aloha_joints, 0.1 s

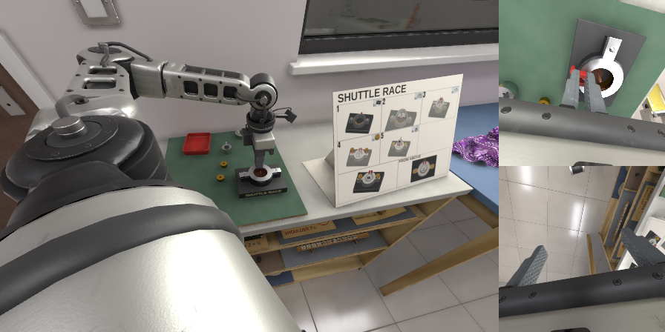R joints 144 37 -103 107 -43 98 -111, 318 -125 372, 0 0 -100, 0 100 0, 110. L joints 89 86 -98 120 -95 82 8, 338 377 71, 0 0 -100, -43 -90 0, 9. Torso joints 352. Base. Head 55 45. Camera 87 67 448, 41 58 -70, 82 -57 0
[1.555, 1.503, -1.719, 2.086, -1.656, 1.427, 0.148, 0.08, 2.510, 0.639, -1.790, 1.862, -0.758, 1.710, -1.944, 1.00, 0.352, 0.000, 0.000, 0.000, 0.958, 0.779]

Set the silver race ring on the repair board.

[1.588, 1.514, -1.678, 2.074, -1.617, 1.489, 0.121, 0.00, 2.510, 0.639, -1.790, 1.862, -0.758, 1.710, -1.944, 1.00, 0.352, 0.000, 0.000, 0.000, 0.958, 0.779]
